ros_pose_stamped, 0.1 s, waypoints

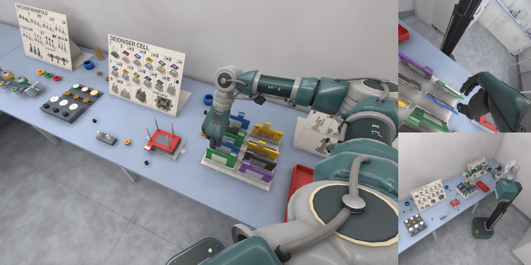R 406 -264 164, 12 -15 -98, -61 77 -19, 24, tips 14 27 125, 23 66 125, 7 66 125, -10 40 66, -22 39 60. Base. Head -27 55. Camera 117 -38 717, 51 -26 -82, -45 -89 0
pose: {position: {x: 0.4061, y: -0.2641, z: 0.1642}, orientation: {x: -0.330, y: 0.939, z: -0.089, w: 0.033}}
gripper: {position: 0.0236}
thumb: {thumb_x: 0.0145, thumb_y: 0.0274, thumb_z: 0.1247}
index: {index_x: 0.0234, index_y: 0.0660, index_z: 0.1253}
middle: {middle_x: 0.0066, middle_y: 0.0660, middle_z: 0.1255}
ring: {ring_x: -0.0101, ring_y: 0.0402, ring_z: 0.0663}
little: {little_x: -0.0216, little_y: 0.0388, little_z: 0.0598}
base: {forward: 0.0000, left: 0.0000, turn_left: 0.000}
head: {pan: -0.468, tilt: 0.961}

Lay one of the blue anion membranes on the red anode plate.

pose: {position: {x: 0.4021, y: -0.3019, z: 0.1590}, orientation: {x: -0.331, y: 0.943, z: -0.025, w: 0.011}}
gripper: {position: 0.0230}
thumb: {thumb_x: 0.0146, thumb_y: 0.0274, thumb_z: 0.1246}
index: {index_x: 0.0234, index_y: 0.0661, index_z: 0.1252}
ring: {ring_x: -0.0102, ring_y: 0.0403, ring_z: 0.0663}
little: {little_x: -0.0214, little_y: 0.0387, little_z: 0.0598}
base: {forward: 0.0003, left: 0.0001, turn_left: 0.000}
head: {pan: -0.460, tilt: 0.959}
